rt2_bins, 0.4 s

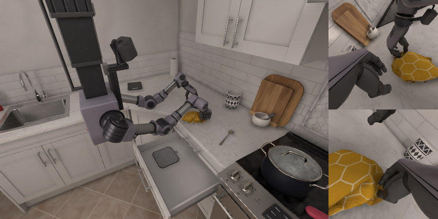R 719 -63 308, 1 0 -100, 88 48 1, 11, tips 15 33 124, 22 60 125, 5 58 126, -12 61 121, -31 60 109. L 700 85 408, 1 0 -100, -70 72 0, 33, tips 15 -23 124, 23 -71 125, 5 -71 125, -13 -71 122, -33 -72 109. Base. Camera 0 -847 1052, 36 76 -53, 89 -45 -3

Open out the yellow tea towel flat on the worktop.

0 128 128 127 128 128 128 255 128 132 128 127 123 128 128 122 128 128 124 128 129 123 128 128 128 128 128 128 128 167 128 128 128 128 128 128 128 128 128 128 128 128 128 128 128 128 128 128
